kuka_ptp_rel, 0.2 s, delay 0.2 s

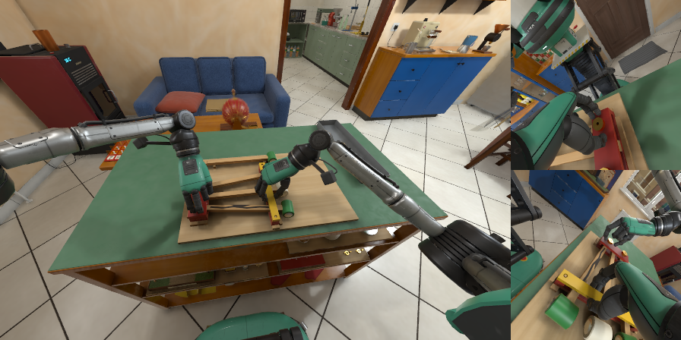R joints 42 42 -36 103 85 -80 -52, 454 -114 53, 0 5 -100, -1 100 5, 18, tips 15 32 124, 23 64 125, 7 64 126, -10 43 56, -22 42 51. L joints 98 27 -106 73 128 -97 -124, 451 110 67, -4 0 -100, 98 21 -4, 36, tips 15 -21 124, 24 -72 125, 6 -73 125, -10 -40 66, -21 -39 60. Torso joints 231. Base. Head -8 37. Camera 147 -12 484, 70 -11 -71, -14 -99 2

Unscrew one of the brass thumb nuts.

R: GRIP(3.0)
L: PTP_REL {A1 -0.04, A2 0.37, A3 0.09, A4 0.34, A5 -0.02, A6 0.54, A7 0.53}
L: GRIP(24.6)
L: SET_thumb({thumb_x 0.1, thumb_y 1.3, thumb_z 0.0})
L: SET_index({index_x 0.0, index_y -2.4, index_z 0.1})
L: SET_middle({middle_x 0.0, middle_y -1.2, middle_z -0.5})
L: SET_little({little_x -0.2, little_y -0.1, little_z -1.0})
